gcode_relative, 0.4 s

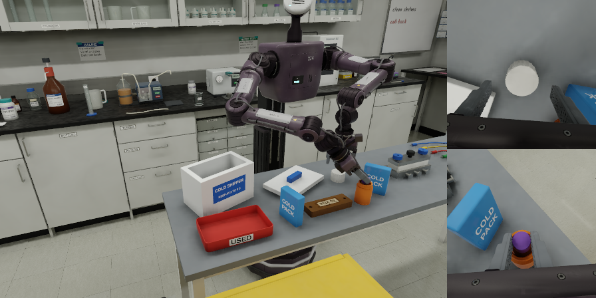R 609 -92 104, 45 59 -67, 79 -61 0, 25. L 445 -39 81, 0 0 -100, 85 53 0, 84. Base. Camera 1179 -957 629, -82 41 -40, 46 89 -3

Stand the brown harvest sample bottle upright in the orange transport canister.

T1 G91 G1 X0.1 Y0.9 Z-1.1 A-0.1 B0.3 C0.0 S64.9
T2 G91 G1 X1.2 Y-1.4 Z-14.0
